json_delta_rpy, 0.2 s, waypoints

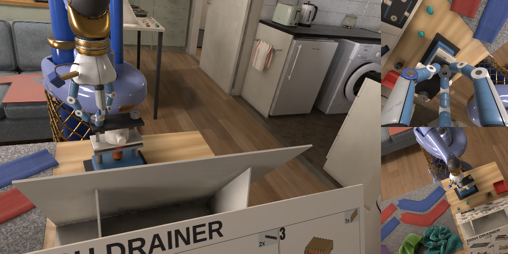R 468 -174 971, 0 0 -100, -99 15 0, 20, tips 0 -17 147, 17 9 146, -15 9 146. Base. Camera 980 -381 1285, -61 61 -52, 65 75 12

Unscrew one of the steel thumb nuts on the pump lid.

{"arm": {"position": {"x": 0.0, "y": 0.0, "z": -1.3}, "rotation": {"roll": 0.0, "pitch": 0.0, "yaw": -8.3}, "grip": 0.04, "thumb": {"thumb_x": 0.0, "thumb_y": 2.0, "thumb_z": -1.0}, "index": {"index_x": -2.5, "index_y": -2.0, "index_z": -0.5}, "middle": {"middle_x": 2.0, "middle_y": -2.0, "middle_z": -1.0}}, "base": {"forward": 0.2, "left": 0.0, "turn_left": 0.0}}
